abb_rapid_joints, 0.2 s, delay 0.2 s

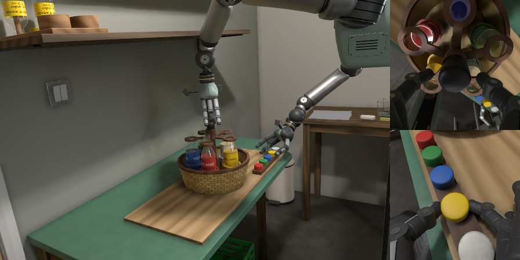R joints -6 50 -38 94 -25 8 110, 399 -170 45, 37 72 -58, 89 -46 0, 30, tips 0 -24 144, 23 80 145, 0 23 146, -23 78 145. L joints 107 19 -126 88 -60 17 -83, 577 133 278, -1 0 -100, 47 -88 -1, 58, tips 0 38 145, 23 -100 131, 0 -37 147, -23 -100 131. Torso joints 919. Camera 106 1218 564, 43 -86 -26, -90 -42 -9
T_ROB_R: MoveAbsJ [-5.6,50.3,-38.0,94.5,-25.5,7.8,109.8], vmax, fine, tool0;
T_ROB_R: g_MoveTo 29.6;
T_ROB_R: Set_thumb [0.0,-24.4,144.0];
T_ROB_R: Set_index [23.0,80.4,144.6];
T_ROB_R: Set_middle [0.0,23.0,146.1];
T_ROB_R: Set_ring [-23.0,78.1,145.1];
T_ROB_L: MoveAbsJ [106.7,18.8,-126.2,87.7,-60.1,16.9,-83.4], vmax, fine, tool0;
T_ROB_L: g_MoveTo 57.6;
T_ROB_L: Set_thumb [0.0,38.4,144.7];
T_ROB_L: Set_index [23.0,-100.2,131.5];
T_ROB_L: Set_middle [0.0,-36.9,146.9];
T_ROB_L: Set_ring [-23.0,-100.1,131.4];
Set_torso [919.2];

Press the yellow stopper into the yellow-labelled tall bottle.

T_ROB_R: MoveAbsJ [-6.2,51.3,-37.3,96.7,-25.6,6.9,110.9], vmax, fine, tool0;
T_ROB_R: g_MoveTo 14.6;
T_ROB_R: Set_thumb [0.0,6.6,129.1];
T_ROB_R: Set_index [23.0,80.3,144.6];
T_ROB_R: Set_middle [0.0,-23.2,118.1];
T_ROB_R: Set_ring [-23.0,78.4,145.1];
T_ROB_L: MoveAbsJ [107.5,19.8,-125.9,88.0,-60.1,16.9,-83.6], vmax, fine, tool0;
T_ROB_L: g_MoveTo 58.4;
T_ROB_L: Set_thumb [0.0,39.5,144.7];
T_ROB_L: Set_index [23.0,-102.3,129.6];
T_ROB_L: Set_middle [0.0,-37.6,146.9];
T_ROB_L: Set_ring [-23.0,-101.8,129.9];
